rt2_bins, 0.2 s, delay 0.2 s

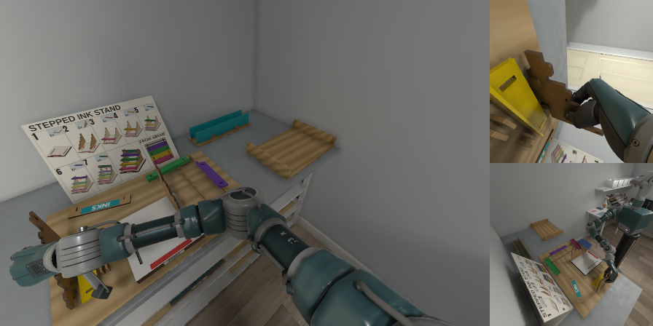R 504 345 78, 77 28 -57, -34 94 1, 0, tips 16 36 125, 26 51 126, 5 51 124, -10 40 63, -21 39 57. Base. Head -21 40. Camera 133 -30 561, 72 -28 -64, -36 -93 0

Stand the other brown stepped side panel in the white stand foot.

0 128 128 145 128 128 128 255 128 128 128 128 127 128 128 128 128 128 128 127 128 128 127 128 128 128 128 128
